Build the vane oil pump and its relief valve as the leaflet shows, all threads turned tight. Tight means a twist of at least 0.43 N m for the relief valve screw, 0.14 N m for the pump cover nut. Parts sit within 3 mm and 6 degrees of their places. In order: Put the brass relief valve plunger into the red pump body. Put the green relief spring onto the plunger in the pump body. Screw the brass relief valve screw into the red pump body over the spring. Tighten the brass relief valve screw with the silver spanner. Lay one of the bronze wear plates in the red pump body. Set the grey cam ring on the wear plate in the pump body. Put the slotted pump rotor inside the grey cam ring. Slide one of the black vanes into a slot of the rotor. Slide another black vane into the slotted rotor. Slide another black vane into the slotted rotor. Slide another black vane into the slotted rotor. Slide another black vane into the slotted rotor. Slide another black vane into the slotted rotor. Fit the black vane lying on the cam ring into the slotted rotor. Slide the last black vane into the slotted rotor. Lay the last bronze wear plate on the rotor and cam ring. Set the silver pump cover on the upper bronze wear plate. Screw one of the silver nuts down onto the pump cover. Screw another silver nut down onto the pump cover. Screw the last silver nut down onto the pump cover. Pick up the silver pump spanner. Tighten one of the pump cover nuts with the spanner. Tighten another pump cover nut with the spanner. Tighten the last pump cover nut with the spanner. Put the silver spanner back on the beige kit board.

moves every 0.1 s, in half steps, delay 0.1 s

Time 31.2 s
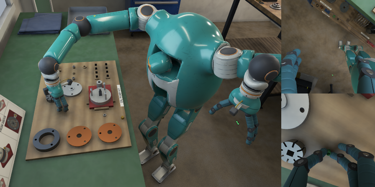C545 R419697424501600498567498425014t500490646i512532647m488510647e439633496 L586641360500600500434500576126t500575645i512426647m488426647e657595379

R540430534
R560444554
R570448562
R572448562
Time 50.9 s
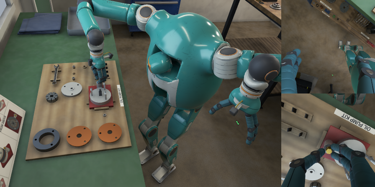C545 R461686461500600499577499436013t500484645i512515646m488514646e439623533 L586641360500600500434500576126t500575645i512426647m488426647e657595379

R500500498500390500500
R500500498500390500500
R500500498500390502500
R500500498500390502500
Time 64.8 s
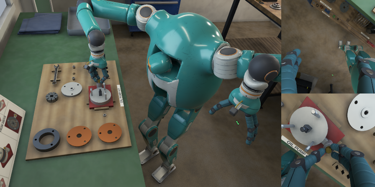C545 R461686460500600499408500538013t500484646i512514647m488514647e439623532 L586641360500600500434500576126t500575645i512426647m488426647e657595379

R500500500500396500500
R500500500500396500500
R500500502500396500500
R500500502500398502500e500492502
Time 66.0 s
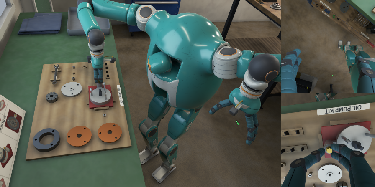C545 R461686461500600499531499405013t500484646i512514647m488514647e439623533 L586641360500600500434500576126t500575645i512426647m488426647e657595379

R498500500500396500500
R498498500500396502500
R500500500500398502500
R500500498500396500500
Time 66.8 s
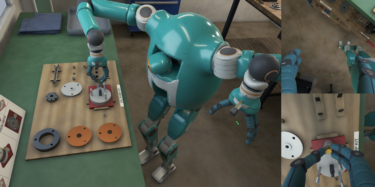C545 R461686460500600499597500525013t500484646i512514647m488514647e439623532 L586641360500600500434500576126t500575645i512426647m488426647e657595379

R500500500500490500500
hold
R500500500500500500500
Rt500507500i500494500m500494500
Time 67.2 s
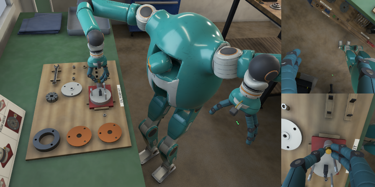C545 R461686460500600499594500535013t500484646i512514647m488514647e439623532 L586641360500600500434500576126t500575645i512426647m488426647e657595379

R500500500
Rt500507499i500494499m500494499
Rt500501499i500494499m500493499
R500500500500522500500t500505498i500497499m500497499
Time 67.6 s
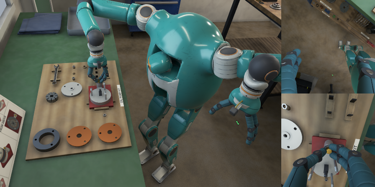C545 R461686460500600499594501535004t500488647i512509647m488510647e439623532 L586641360500600500434500576126t500575645i512426647m488426647e657595379

R500500500500564500500t500509496i500496498m500494497
R500500500500592500500t500514494i500494497m500492496
R500500502500602500500t500510496i500496498m500493497
R500500502500604500500i500495498
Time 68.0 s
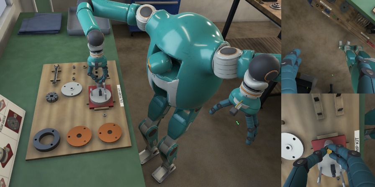C545 R461686460499600499599500487002t500489646i512508647m488510647e439623532 L586641360500600500434500576126t500575645i512426647m488426647e657595379

R502500502500604500500
R502500500500606500500e498494502
R502500500500604500500
R502498500500604500500
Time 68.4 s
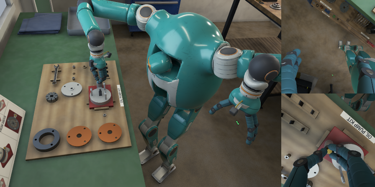C545 R461686461499600500562500421002t500490646i512508647m488510647e439623532 L586641360500600500434500575126t500575645i512426647m488426647e657595379

R502498500500604500500
R502500500498604500500
R502498500498604500500
R502498500500604500500
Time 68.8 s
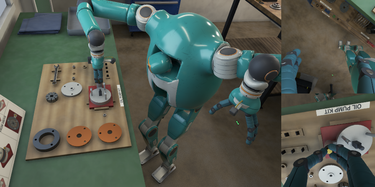C545 R461686461499600499490499400002t500490646i512508647m488510647e439624532 L586641360500600500434500576126t500575645i512426647m488426647e657595379

R502498498500604500500
R500498498500604500500e500496498
R500498498500604500500
R500498498500604500500i500493497m500491496
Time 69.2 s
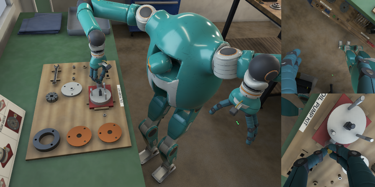C545 R462686461500600500424499435002t500490646i512509647m488510647e439624531 L586641360500600500434500576126t500575645i512426647m488426647e657595379

R500500498500606500500t500509496
R500498498500604500500t500508497i500494497
R500498500500604500500m500492496
R500498500500582500500
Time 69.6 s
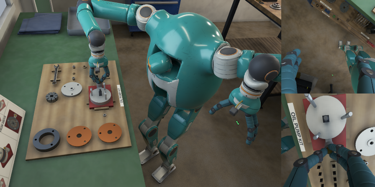C545 R462686460500600500400500506002t500490646i512508647m488510647e439625531 L586641360500600500434500575126t500575645i512426647m488426647e657595379

R500498500500540500500
R500498502500510500500t500510496i500493497m500491496
Rt500508497i500494498m500492497
Ri500494497m500491496
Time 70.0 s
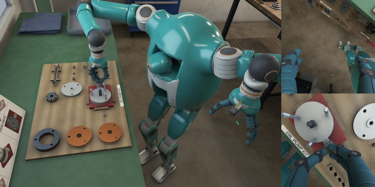C545 R462686460500600499405500533002t500490646i512508647m488510647e439625531 L586641360500600500434500576126t500575645i512426647m488426647e657595379

Rt500504498i500497498m500496498
Rt500500499i500500499m500500499
Rt500499500i500502500m500502500
Rt500497500i500503500m500503500
Rt500496500i500505500m500505500
Rt500492499i500509500m500508500
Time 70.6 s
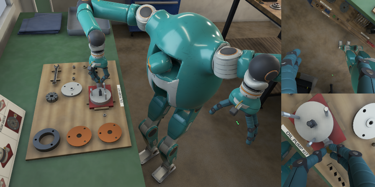C545 R462686460500600500405500533007t500487646i512511646m488512647e439625531 L586641360500600500434500575126t500575645i512426647m488426647e657595379

Ri500511500
Ri500508501
Rt500498500i500503500
hold
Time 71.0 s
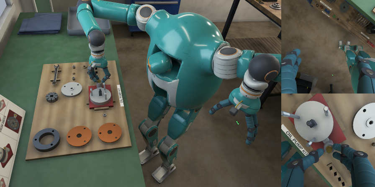C545 R462686460500600500405500532022t500480645i512520647m488519647e439625531 L586641360500600500434500576126t500575645i512426647m488426647e657595379

R500494500i500499500e500490500
R500482500
R500472500
R500468500
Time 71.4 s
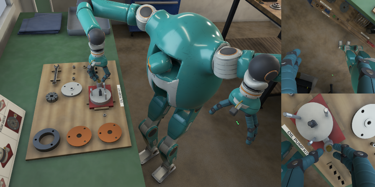C545 R462683460500600500405500533022t500480645i512519647m488519647e439622531 L586641360500600500434500576126t500575645i512426647m488426647e657595379

R500474500
hold
R500498500
hold
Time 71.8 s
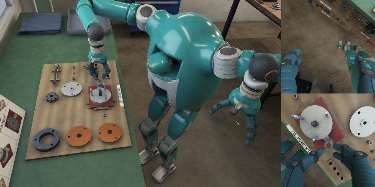C545 R462679460500600500405500532022t500480645i512519647m488519647e439621531 L586641360500600500434500576126t500575645i512426647m488426647e657595379

hold
Rt500497501i500503501m500503501
Rt500484505i500516504m500516504
Rt500469505i500535504m500535504
Rt500454501i500543501m500543501
Rt500458496i500541496m500541496
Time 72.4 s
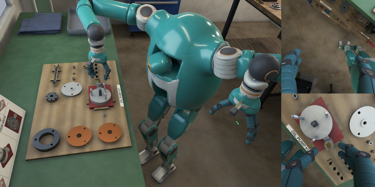C545 R462679460500600500405500532078t500452651i512548651m488548652e439621531 L586641360500600500434500576126t500575645i512426647m488426647e657595379

Rt500473495
Rt500487495
Rt500496498
Rt500498499
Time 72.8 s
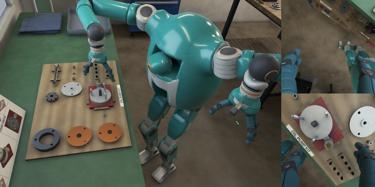C545 R462679460500600500405500532126t500425646i512573647m488573647e439621531 L586641360500600500434500576126t500575645i512426647m488426647e657595379

R494492502t500508500i500492500m500492500
R484480506500496500500t500513500i500488500m500488500
R472480510500494500500i500488500
R462490514500492500500t500509499i500489499m500490499
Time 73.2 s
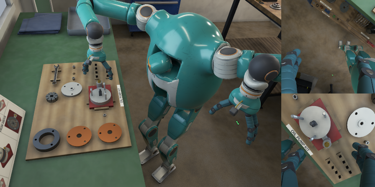C545 R459676461500600500405500530109t500436646i512562647m488562647e440619534 L586641360500600500434500576126t500575645i512426647m488426647e657595379

R458500514500490500500t500507500i500489500m500489500
R458502514500490500500t500506500i500489500m500489500
R458504516500490500500t500506500i500488500m500488500
R458506516500490500500t500507500i500488496m500489497
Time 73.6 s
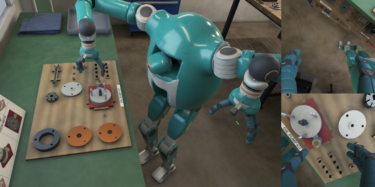C545 R449677465500600500403500523089t500444646i512550647m488550647e442617539 L586641360500600500434500576126t500575645i512426647m488426647e657595379

R458508514500492500500t500507500i500488492m500489493
R460508514500492500500t500508500i500487486m500488487
R460510514500490502500t500509497i500488487m500488486
R460512514500490502500t500509494i500490491m500489490
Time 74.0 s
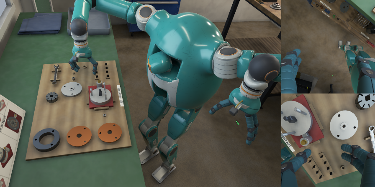C545 R441678468500600500401500516063t500453645i512533634m488534635e443617542 L586641360500600500434500576126t500575645i512426647m488426647e657595379

R460514514500492500500t500509491i500490496m500489495
R458514514498492500500t500511488i500494499m500490499
R460514514498490500500t500511489i500495500m500495500
R460512516500490500500t500509493i500495500m500495500
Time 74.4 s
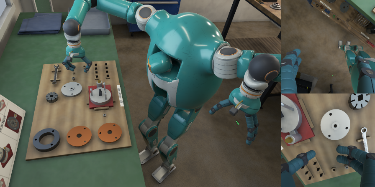C545 R432682471500600499400500510040t500467633i512524631m488523631e444618545 L586641360500600500434500576126t500575645i512426647m488426647e657595379

R460512514500492500500t500507497i500495500m500496500
R458514514500492502500t500506499
R458514514500490502500t500505500
R460512514500490500500i500500499
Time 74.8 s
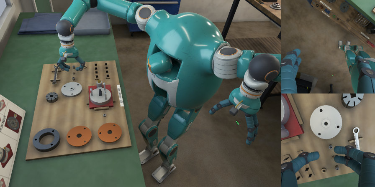C545 R423684474499600499400500503028t500474630i512520631m488520631e444619545 L586641360500600500434500575126t500575645i512426647m488426647e657595379

R460512514500490500500t500505499i500498499m500498499
R460514514500492500500t500503500i500499500m500499500
R458514514500492500500t500503499i500498500m500497499e498500496
R460512514500492500500t500506497i500494498m500495498
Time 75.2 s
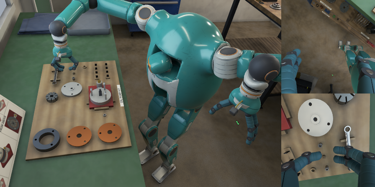C545 R414687477500600499400500496023t500478629i512518630m488518630e444620545 L586641360500600500434500576126t500575645i512426647m488426647e657595379

R460512514500490502500t500502499i500499500m500499500
R460514514500490502500t500501501i500502501m500502501
R460514514500490500500
R460512514500492500500t500499501
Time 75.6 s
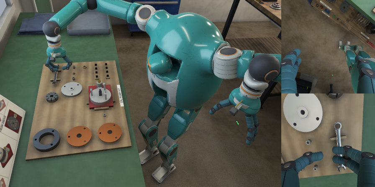C545 R406690480500600499401500489020t500480629i512518630m488518630e443621544 L586641360500600500434500576126t500575645i512426647m488426647e657595379

R462516514500492500500
R464520512500492500500
R476518508500494500500
R488508504
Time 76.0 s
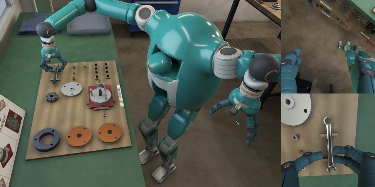C545 R398693483501600499401500484021t500480629i512519631m488519631e442624542 L586641360500600500434500576126t500575645i512426647m488426647e657595379

R496500502500500502500
hold
hold
R500516502
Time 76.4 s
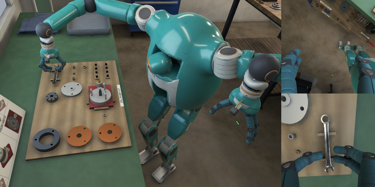C545 R398694483500600499401500483021t500480629i512519631m488519631e442624542 L586641360500600500434500575126t500575645i512426647m488426647e657595379

R500532502500498500500
R502536502
R500530502
R500522502
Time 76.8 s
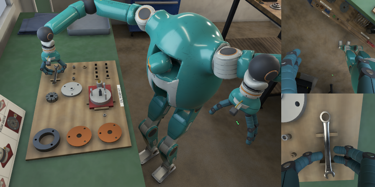C545 R398700483500600499402500483021t500480629i512519631m488519631e442627542 L586641360500600500434500576126t500575645i512426647m488426647e657595379

R500518500
R500512498
hold
hold
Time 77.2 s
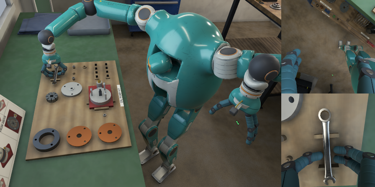C545 R398703483500600499402500483021t500480629i512519631m488519631e442628541 L586641360500600500434500576126t500575645i512426647m488426647e657595379

hold
Rt500506500i500495500m500495500
hold
Ri500495500m500495500
Rt500503500i500495500m500495500
Rt500499500i500495500m500495500
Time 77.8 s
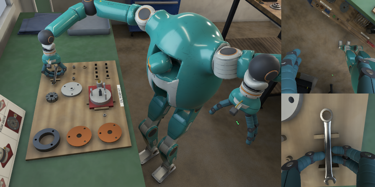C545 R398703483500600499402500483012t500485629i512515631m488514631e442628541 L586641360500600500434500576126t500575645i512426647m488426647e657595379

Rt500498500i500499500m500499500
Rt500503498i500497498m500497498
Rt500509495i500495496m500495496
Rt500511493i500493495m500492495
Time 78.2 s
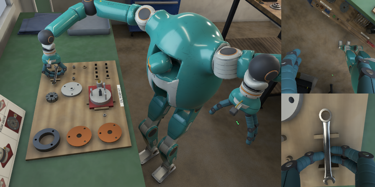C545 R398703483500600499402500483010t500484629i512512631m488512631e442628541 L586641360500600500434500576126t500575645i512426647m488426647e657595379

hold
Rt500510495i500492497m500491496
Ri500492497
R500494500
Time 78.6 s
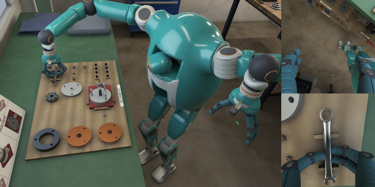C545 R398703483500600499402500483008t500487628i512512630m488512630e442628541 L586641360500600500434500576126t500575645i512426647m488426647e657595379

R500488500
R500480500
R500480502
R500480502
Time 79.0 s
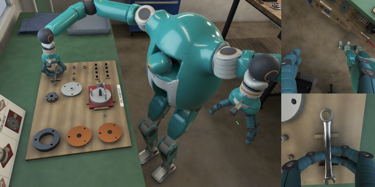C545 R398700483500600499402500483008t500487628i512512630m488512631e442626542 L586641360500600500434500576126t500575645i512426647m488426647e657595379

R500480500
R500484500
hold
R500498500
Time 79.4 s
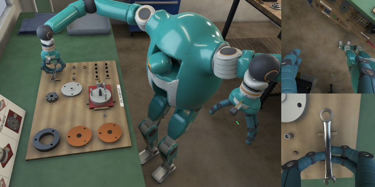C545 R398696483500600499402500483008t500487628i512512630m488512631e443625542 L586641360500600500434500575126t500575645i512426647m488426647e657595379

hold
hold
R520482500500482502500
R540468498500462502500i500491495m500491495
R556466498500448500500
